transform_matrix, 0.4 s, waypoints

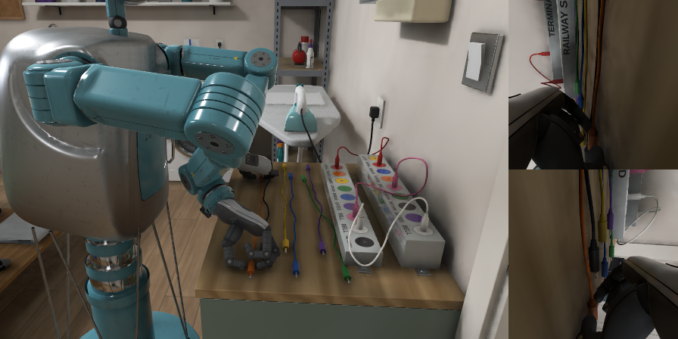R 398 -267 2, 5 -73 -68, 100 1 7, 10, tips 16 30 106, 17 65 108, 6 43 74. L 391 181 1, 5 73 -68, -100 0 -7, 9, tips 16 -30 106, 18 -65 108, 6 -43 74. Base. Camera 445 -842 436, -7 93 -37, 100 7 0
right matrix: 0.045 0.998 0.050 0.398 0.683 0.006 -0.731 -0.267 -0.729 0.067 -0.681 0.002; gripper: 0.010; thumb: 0.016 0.030 0.106; index: 0.017 0.065 0.108; middle: 0.006 0.043 0.074
left matrix: 0.052 -0.998 0.045 0.391 -0.681 -0.002 0.733 0.181 -0.731 -0.068 -0.679 0.001; gripper: 0.009; thumb: 0.016 -0.030 0.106; index: 0.018 -0.065 0.108; middle: 0.006 -0.043 0.074
base: 0.000 0.000 0.000

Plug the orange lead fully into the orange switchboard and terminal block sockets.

right matrix: 0.046 0.998 0.051 0.398 0.684 0.006 -0.730 -0.267 -0.728 0.068 -0.682 -0.001; gripper: 0.002; thumb: 0.017 0.034 0.106; index: 0.018 0.057 0.108
left matrix: 0.053 -0.998 0.046 0.391 -0.681 -0.003 0.732 0.181 -0.730 -0.070 -0.680 -0.003; gripper: 0.002; thumb: 0.018 -0.034 0.107; index: 0.018 -0.058 0.108
